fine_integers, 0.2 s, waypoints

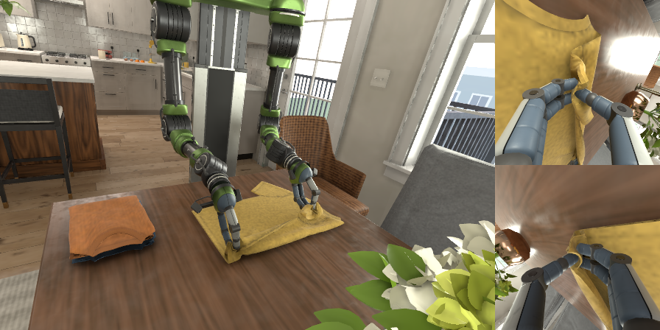R 685 -61 37, 65 21 -73, -75 2 -66, 0, tips 0 -6 141, 12 7 144, -12 6 144. L 551 221 43, 65 20 -73, 70 21 68, 0, tips 0 5 140, 12 -8 144, -12 -7 144. Base. Camera 1158 -210 465, -87 28 -39, 26 96 12
68535,-6064,3664,-17815,16768,-4693,0,0,-620,14131,1151,706,14408,-1151,647,14369,55083,22134,4300,15345,20683,8167,0,0,450,14032,1151,-771,14411,-1152,-659,14385,0,0,0

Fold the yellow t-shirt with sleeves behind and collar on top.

68588,-6056,3549,-17607,16524,-4907,43,0,1566,12811,1152,-1156,13478,-1151,-1095,13466,55001,22089,3532,15193,20494,8376,0,0,-1551,12812,1151,1110,13455,-1152,1073,13462,0,0,0
